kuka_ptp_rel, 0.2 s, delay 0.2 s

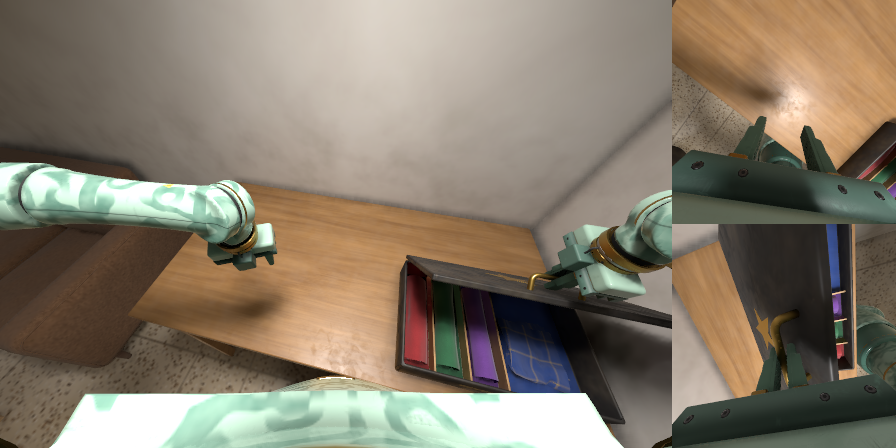R joints 40 99 -54 130 102 -81 -17, 304 -431 318, 13 -3 -99, -96 24 -14, 10. L joints 92 45 -107 129 97 -95 -50, 363 176 293, 18 6 -98, 24 -97 -1, 49. Torso joints 478. Base. Head 0 50. Camera 105 0 731, 64 0 -77, 0 -100 0

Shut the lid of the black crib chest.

R: PTP_REL {A1 -1.37, A2 1.09, A3 -2.16, A4 1.97, A5 -2.60, A6 2.48, A7 0.79}
R: GRIP(6.9)
